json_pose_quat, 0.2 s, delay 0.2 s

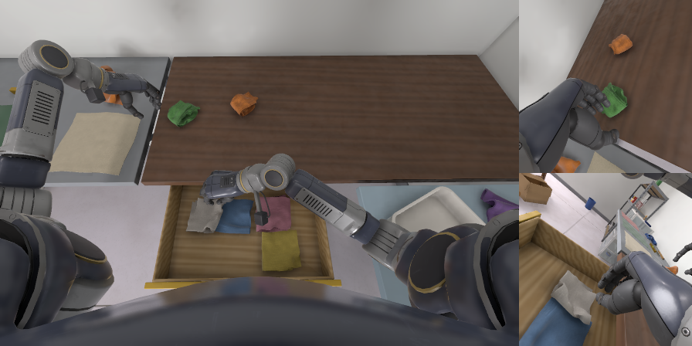R 302 129 824, 0 30 -95, 1 95 30, 6, tips 15 36 124, 21 57 125, 4 58 125, -13 58 122, -27 60 109. L 559 342 923, 0 -1 -100, -70 71 -1, 41, tips 15 -19 125, 21 -74 125, 4 -75 125, -13 -75 121, -28 -77 109. Base. Head 0 63. Camera 96 2 1413, 45 0 -89, 0 -100 0
{"right": {"position": [0.302, 0.129, 0.824], "rotation": [0.000, -0.004, -0.988, -0.154], "gripper": 0.006, "thumb": [0.015, 0.036, 0.124], "index": [0.021, 0.057, 0.125], "middle": [0.004, 0.058, 0.125], "ring": [-0.013, 0.058, 0.122], "little": [-0.027, 0.060, 0.109]}, "left": {"position": [0.559, 0.342, 0.923], "rotation": [0.000, 0.381, -0.925, 0.003], "gripper": 0.041, "thumb": [0.015, -0.019, 0.125], "index": [0.021, -0.074, 0.125], "middle": [0.004, -0.075, 0.125], "ring": [-0.013, -0.075, 0.121], "little": [-0.028, -0.077, 0.109]}, "base": [0.000, 0.000, 0.000], "head": [0.001, 1.101]}

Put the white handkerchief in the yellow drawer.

{"right": {"position": [0.301, 0.146, 0.806], "rotation": [0.001, 0.001, -0.988, -0.153], "thumb": [0.015, 0.037, 0.124], "ring": [-0.013, 0.058, 0.121], "little": [-0.027, 0.059, 0.109]}, "left": {"gripper": 0.040, "index": [0.021, -0.075, 0.125], "little": [-0.028, -0.076, 0.109]}, "head": [0.000, 1.101]}
